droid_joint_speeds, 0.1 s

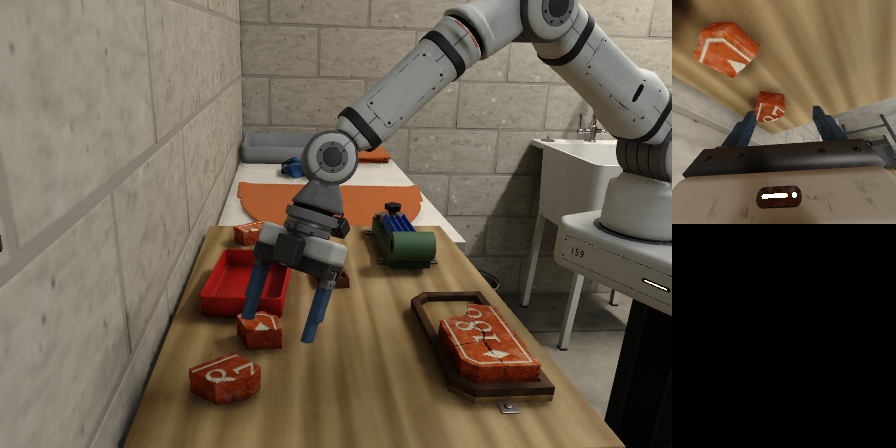R joints 3 52 77 24 30 121, 794 1 86, 39 18 -90, -59 80 -9, 81. Torso joints 557. Base. Camera 1018 586 436, -44 -84 -32, -89 45 3

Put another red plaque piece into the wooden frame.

[0.06, 0.52, -0.96, -0.02, 0.58, 0.24, 0.26, 0.001, 0.000, 0.000, 0.00]
